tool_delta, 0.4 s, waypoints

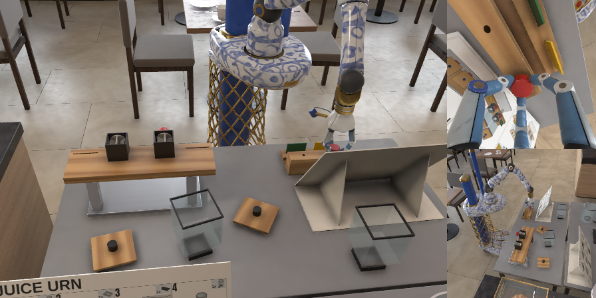R 395 799 1038, 0 100 0, 80 0 60, 31, tips 0 -23 146, 21 12 146, -21 12 146. Base. Camera 891, 2 62 79, 100 -3 0

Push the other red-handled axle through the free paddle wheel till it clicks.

R500500500500500500484t500528484i465480474m536480472
